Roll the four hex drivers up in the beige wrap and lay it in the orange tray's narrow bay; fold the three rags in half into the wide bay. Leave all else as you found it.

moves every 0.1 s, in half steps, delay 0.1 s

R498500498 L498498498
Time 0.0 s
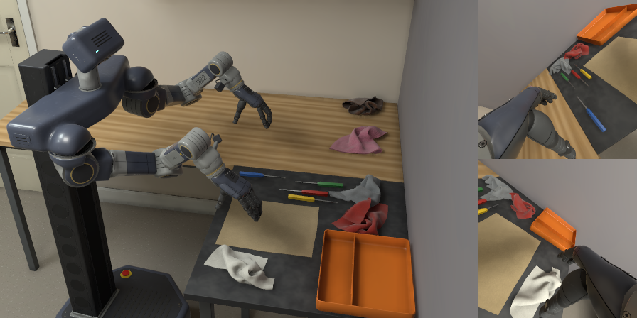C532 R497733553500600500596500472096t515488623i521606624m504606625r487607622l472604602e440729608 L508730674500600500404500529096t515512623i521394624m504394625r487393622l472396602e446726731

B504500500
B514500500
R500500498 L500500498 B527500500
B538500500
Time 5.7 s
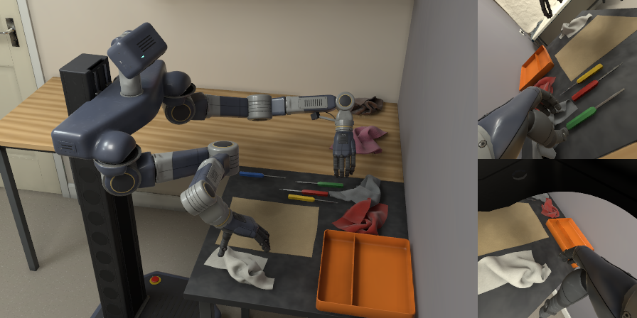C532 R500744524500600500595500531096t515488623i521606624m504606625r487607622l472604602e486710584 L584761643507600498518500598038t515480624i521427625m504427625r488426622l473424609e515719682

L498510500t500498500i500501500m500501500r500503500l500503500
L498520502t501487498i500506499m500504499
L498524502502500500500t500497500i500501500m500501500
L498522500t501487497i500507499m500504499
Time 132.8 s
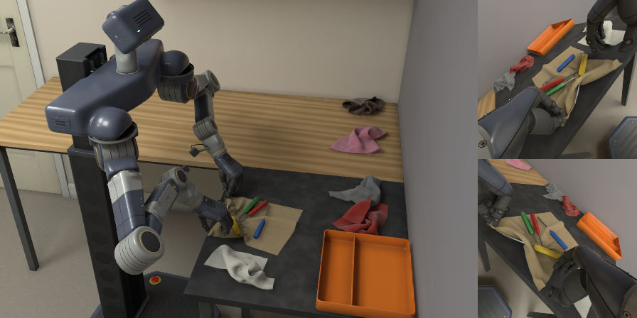C532 R478769576499600509600500505034t515523624i521571625m504572625r487571622l473573609e438717492 L488773627495600493416500555000t516455624i524450626m504454625r487453622l473451609e465716724

R504482498
R506488500500498500500
R508492503500496500500
R512494503498492500500
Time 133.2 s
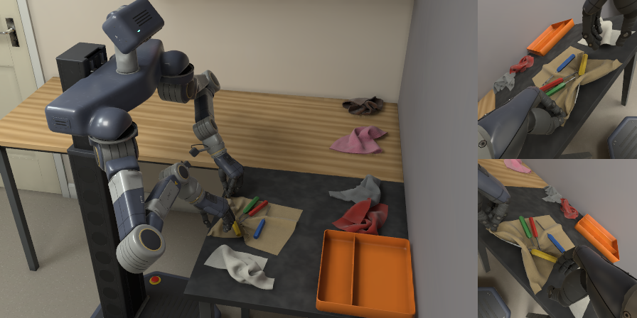C532 R480765576499600509600500506034t515522624i521571625m504571625r487572622l473573609e439715492 L488773627495600493416500555000t516455624i524450626m504454625r487453622l473451609e465716724

R514494505498488500500
R517494507498484498500
R519494509498482498500e520472498
R523496512498478498500
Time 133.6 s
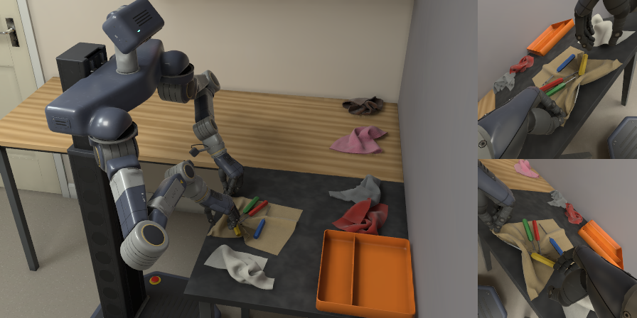C532 R484764577499600507599500516034t515522624i521571625m504571625r487572622l473573609e442712492 L488773627495600493416500555000t516455624i524450626m504454625r487453622l473451609e465716724

R525496516498476500500
R529496516498474500500
R531496518498470498500
R531498518496468498500
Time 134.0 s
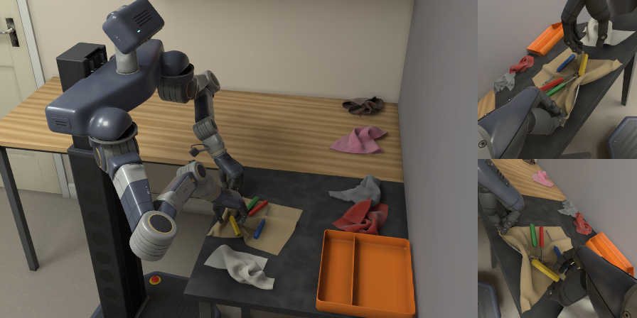C532 R490763581498600505594500535034t515522624i521571625m504571625r487572622l473573609e448705492 L488773627495600493416500555000t516455624i524450626m504454625r487453622l473451609e465716724

R531498518496470498500
R519498511498482498500
hold
R498498500
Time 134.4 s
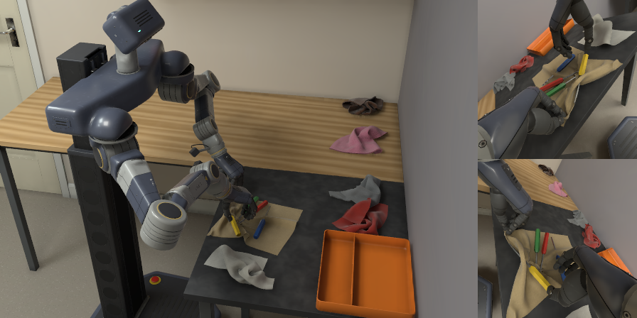C532 R496763584498600502586500551034t515522624i521571625m504571625r487572622l473573609e454698494 L489773627495600493416500555000t516455624i524450626m504454625r487453622l473451609e465716724

R498498500502500500500
hold
R498500500
hold
hold
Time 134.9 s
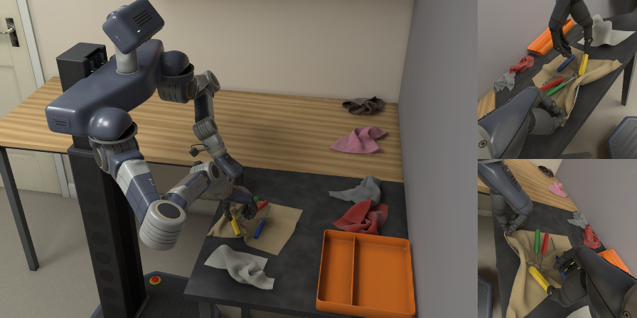C532 R496763584498600503586500551034t515522624i521571625m504571625r487572622l473573609e453698493 L488773627495600493416500555000t516455624i524450626m504454625r487453622l473451609e465716724

R496504502500514500500t500501500m500498500r500498500l500498500e506514506
R494508502500526500500t500503500m500499500
R492508503500528500500t501513497i500494499m500497499
R492508503500526500500t500502500i500499500m500499500
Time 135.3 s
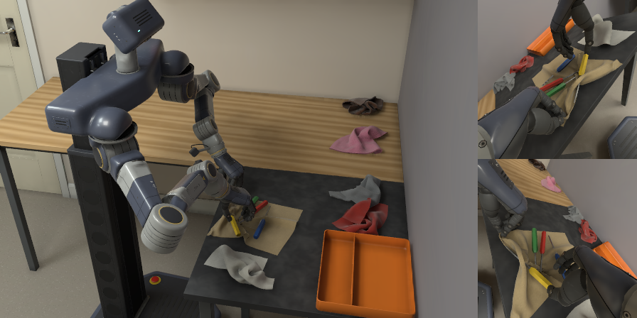C532 R495764584498600504592500540031t515524624i521571625m504570625r487570622l473572609e454702495 L488773627495600493416500555000t516455624i524450626m504454625r487453622l473451609e465716724

R494510502498524500500t501510498i500495499m500496499
R494512502498520500500t499495502i500501501m500500501
R496512502500514500500
R496512502500508500500
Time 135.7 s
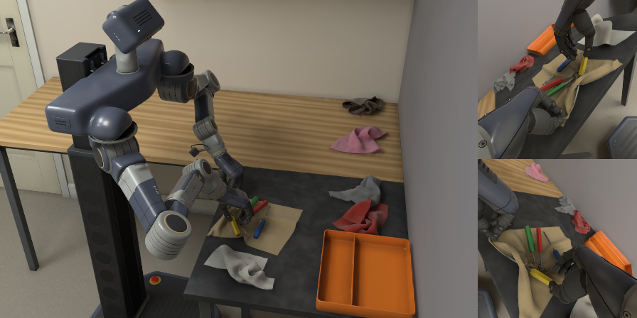C532 R494767585499600503597500524023t516530624i521568625m504568625r487570622l473572609e455710498 L488773627495600493416500555000t516455624i524450626m504454625r487453622l473451609e465716724

R498514500t500497500
R498516500
R498516498e500502500
R498516500e500502500
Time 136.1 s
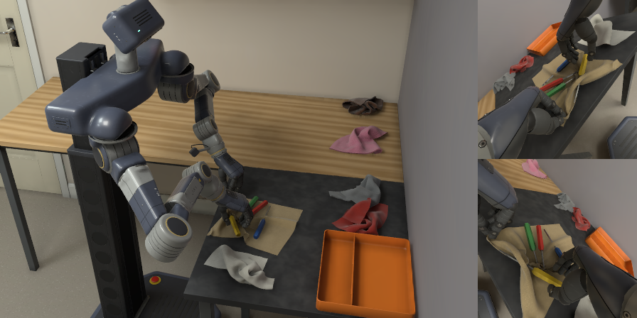C532 R494770585499600503598500522029t515525624i521569625m504569626r487570622l473572609e455713499 L488773627495600493416500555000t516455624i524450626m504454625r487453622l473451609e465716724

R498516500e498506502
R498516500e496508502
R498510500e498506502
hold
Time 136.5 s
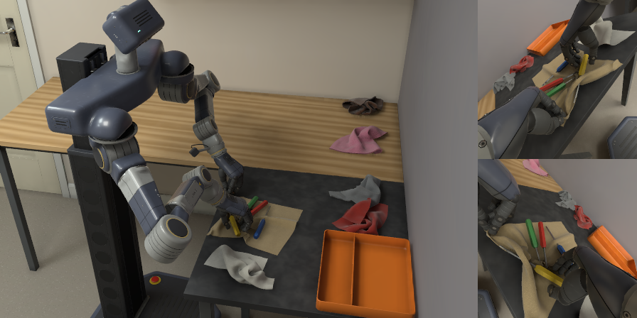C532 R494774585499600503598500522029t515525624i521569625m504569626r487570622l473572609e455714499 L488773627495600493416500555000t516455624i524450626m504454625r487453622l473451609e465716724

R498500500
hold
Rt500504500i500495500m500495500r500496500l500496500
Rt500505500m500494500r500495500l500495500
Ri500494500m500494500r500495500l500495500
